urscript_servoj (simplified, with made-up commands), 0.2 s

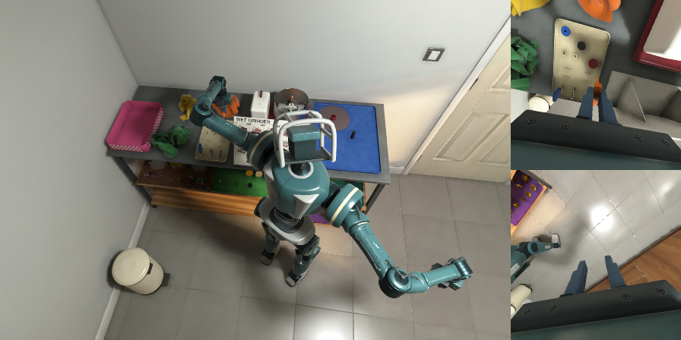R joints 81 120 -98 89 -85 74 -37, 150 -675 149, 0 0 -100, 10 -99 0, 33. L joints 44 124 -66 94 113 -74 6, 190 651 251, -2 0 -100, 56 -83 -1, 11. Torso joints 493. Base. Camera -551 -344 1578, 36 38 -85, 67 -74 -4
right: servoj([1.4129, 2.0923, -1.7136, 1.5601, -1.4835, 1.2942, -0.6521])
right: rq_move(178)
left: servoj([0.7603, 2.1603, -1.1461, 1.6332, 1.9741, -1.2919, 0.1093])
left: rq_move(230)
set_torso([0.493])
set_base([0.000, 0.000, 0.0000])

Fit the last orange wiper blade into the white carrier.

left: servoj([0.6687, 2.0389, -0.9137, 1.5186, 1.9366, -1.4252, 0.1800])
left: rq_move(255)
set_base([0.000, 0.000, 0.0001])
